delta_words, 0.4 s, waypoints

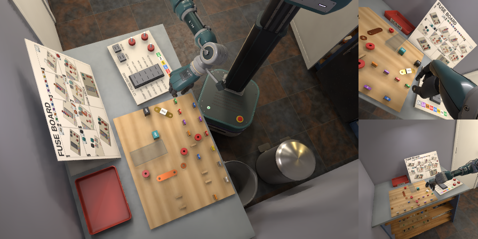R 81 947 412, -4 100 -2, -91 -5 -41, 6, tips 15 32 125, 15 62 126, 6 44 74, -10 40 66, -21 39 60. Base. Camera 1045, 8 95 31, 100 -8 0

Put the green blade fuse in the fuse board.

R left 2 down 56 away 1 cw 3 open 1t501500499i500501500m500500500r500500500l500500500 B500500500
